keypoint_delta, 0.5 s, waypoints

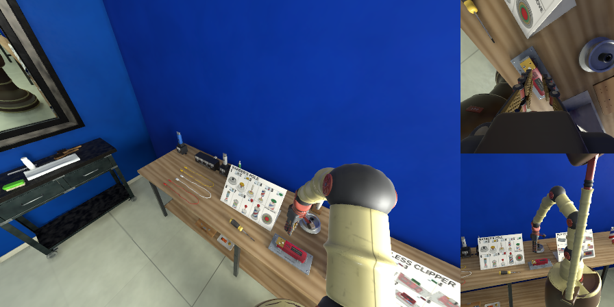R 334 843 452, 0 100 0, 90 0 43, 22. Base. Camera 1013, 0 59 81, 100 0 0

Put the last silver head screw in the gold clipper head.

R674415557503499493496500505 B500500500
